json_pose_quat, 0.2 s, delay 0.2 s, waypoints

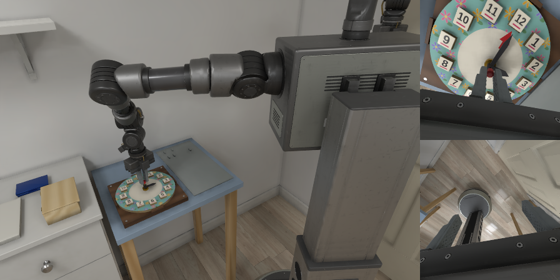R 454 -358 487, 0 0 -100, 0 -100 0, 110. L 233 655 81, 0 0 -100, 72 -69 0, 13. Camera -621 376 755, 86 -1 -50, -3 -100 -4
{"right": {"position": [0.454, -0.358, 0.487], "rotation": [0.000, 1.000, 0.000, 0.000], "gripper": 0.110}, "left": {"position": [0.233, 0.655, 0.081], "rotation": [0.001, 0.920, 0.392, 0.001], "gripper": 0.013}}

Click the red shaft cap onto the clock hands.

{"left": {"position": [0.233, 0.655, 0.077], "gripper": 0.000}}
